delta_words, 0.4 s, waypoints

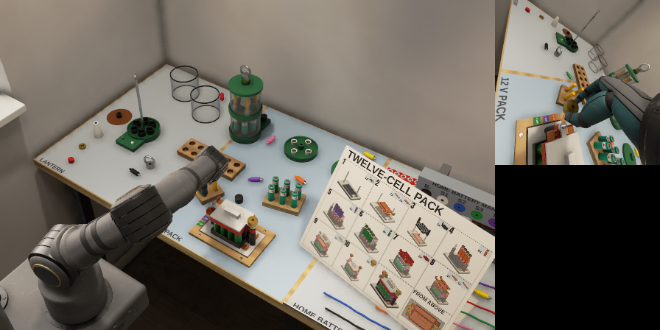R -111 1080 1036, 0 100 0, -18 0 98, 11, tips 13 23 104, 13 55 105, 5 38 53. Base. Camera 2029, 0 69 72, 100 0 0

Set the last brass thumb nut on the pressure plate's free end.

R right 24 down 3 near 14 tipaway 0 close 11t501510498i502490497m500500500 B500500500
